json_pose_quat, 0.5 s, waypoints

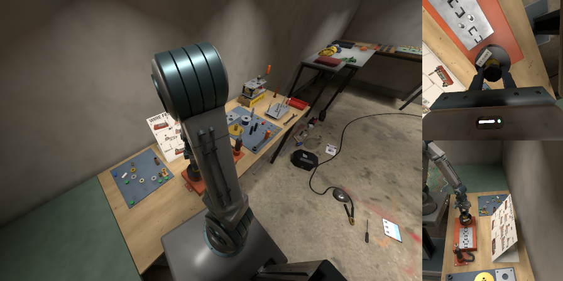R 374 -40 151, 0 0 -100, -95 30 0, 38. Base. Camera -9 107 765, 57 -36 -73, -54 -84 0
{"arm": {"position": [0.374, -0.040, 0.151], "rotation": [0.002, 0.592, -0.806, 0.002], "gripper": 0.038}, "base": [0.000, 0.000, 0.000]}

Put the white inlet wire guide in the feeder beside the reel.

{"arm": {"position": [0.374, -0.040, 0.155], "rotation": [0.002, 0.586, -0.811, 0.001], "gripper": 0.053}}
